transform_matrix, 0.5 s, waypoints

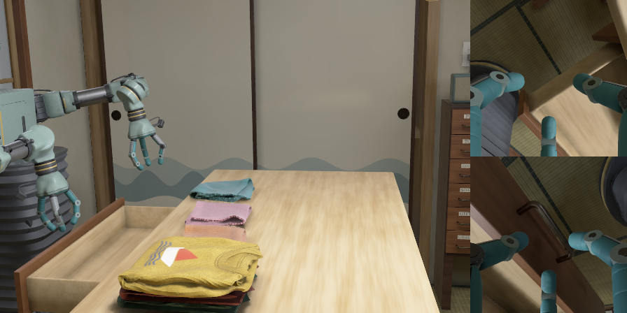R 375 -241 803, 20 0 -98, -44 89 -9, 49, tips 0 -33 147, 28 16 147, -28 16 146. L 502 135 898, 21 0 -98, 98 -3 21, 59, tips 0 38 146, 33 -19 147, -33 -19 147. Base. Camera 1155 -1625 1290, -20 96 -20, 98 19 -3
right matrix: -0.876 -0.437 0.204 0.375 -0.447 0.894 -0.004 -0.241 -0.181 -0.094 -0.979 0.803; gripper: 0.049; thumb: 0.000 -0.033 0.147; index: 0.028 0.016 0.147; middle: -0.028 0.016 0.146
left matrix: 0.025 0.977 0.213 0.502 1.000 -0.026 0.000 0.135 0.006 0.213 -0.977 0.898; gripper: 0.059; thumb: 0.000 0.038 0.146; index: 0.033 -0.019 0.147; middle: -0.033 -0.019 0.147
base: 0.000 0.000 0.000

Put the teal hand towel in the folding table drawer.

right matrix: -0.915 -0.377 0.143 0.384 -0.383 0.924 -0.009 -0.250 -0.129 -0.063 -0.990 0.836; gripper: 0.063; thumb: 0.000 -0.041 0.147; index: 0.035 0.020 0.147; middle: -0.035 0.020 0.146
left matrix: 0.042 0.978 0.206 0.571 0.999 -0.043 -0.001 0.104 0.008 0.206 -0.979 0.905; gripper: 0.060
